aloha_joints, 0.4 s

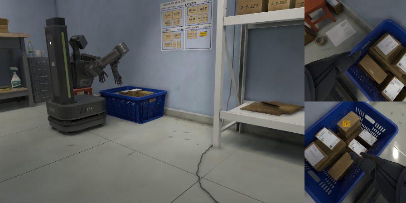R joints 136 41 -126 132 -76 55 -11, 401 -73 399, 14 73 -67, 16 -68 -71, 41, tips 58 74 73, 29 123 79, 5 132 82, -19 124 79, -42 104 69. L joints 120 47 -108 132 -83 69 -10, 402 74 399, 13 -73 -67, -18 -68 71, 40, tips 58 -74 73, 29 -121 81, 5 -132 82, -19 -124 78, -41 -102 71. Torso joints 57. Base. Camera -979 -1898 673, 70 67 -22, 69 -73 -3
[2.100, 0.821, -1.887, 2.306, -1.442, 1.200, -0.166, 0.49, 0.058, -0.074, 0.073, 0.029, -0.121, 0.081, 0.005, -0.132, 0.082, -0.019, -0.124, 0.078, -0.041, -0.102, 0.071, 2.382, 0.712, -2.196, 2.309, -1.326, 0.964, -0.193, 0.51, 0.058, 0.074, 0.073, 0.029, 0.123, 0.079, 0.005, 0.132, 0.082, -0.019, 0.124, 0.079, -0.042, 0.104, 0.069, 0.057, 0.000, 0.000, 0.000]

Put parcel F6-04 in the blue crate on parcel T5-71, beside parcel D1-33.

[2.118, 0.822, -1.893, 2.337, -1.433, 1.203, -0.143, 0.50, 0.057, -0.073, 0.073, 0.029, -0.122, 0.078, 0.005, -0.131, 0.083, -0.019, -0.125, 0.078, -0.041, -0.104, 0.069, 2.398, 0.729, -2.198, 2.343, -1.324, 0.976, -0.188, 0.51, 0.058, 0.073, 0.073, 0.029, 0.123, 0.078, 0.004, 0.132, 0.082, -0.019, 0.124, 0.079, -0.042, 0.104, 0.069, 0.057, 0.000, 0.000, 0.000]
